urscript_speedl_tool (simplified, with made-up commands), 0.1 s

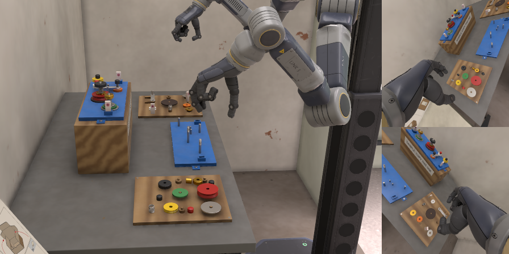R -8 430 1795, 0 100 0, -91 0 -42, 26, tips 16 18 106, 16 75 107, 6 44 75, -10 40 66, -22 39 60. L 66 407 1043, 0 100 0, 87 0 -50, 62, tips 15 -8 124, 24 -86 125, 6 -85 125, -10 -40 66, -21 -39 59. Base. Camera 693, 1 40 92, 100 -2 0

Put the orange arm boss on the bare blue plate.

right: speedl(in_tool([-0.003, 0.001, 0.036, 0.00, 0.00, 0.00]), a=5)
right: rq_move(185)
right: set_thumb([0.000, 0.000, 0.000])
right: set_index([0.000, 0.000, 0.000])
right: set_middle([0.000, 0.000, 0.000])
right: set_ring([0.000, 0.000, 0.000])
right: set_little([0.000, 0.000, 0.000])
left: speedl(in_tool([0.000, -0.002, 0.040, 0.00, 0.00, 0.00]), a=5)
left: rq_move(88)
left: set_thumb([0.000, 0.000, 0.000])
left: set_index([0.000, 0.000, 0.000])
left: set_middle([0.000, 0.000, 0.000])
left: set_ring([0.000, 0.000, 0.000])
left: set_little([0.000, 0.000, 0.000])
set_base([0.000, 0.000, 0.00])
